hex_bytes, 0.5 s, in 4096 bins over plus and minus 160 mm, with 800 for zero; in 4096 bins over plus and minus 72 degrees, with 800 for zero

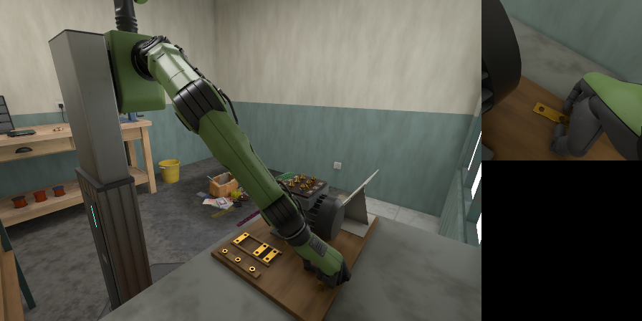R 205 457 431, 14 98 15, 82 -2 -57, 14, tips 17 27 106, 17 67 108, 6 43 74, -10 40 66. Base. Camera 469, 0 32 95, 100 1 0

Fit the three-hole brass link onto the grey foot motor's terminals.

7F77FA80D7FC8027FFEE280183780A80D7B4801800800800800800800800800800
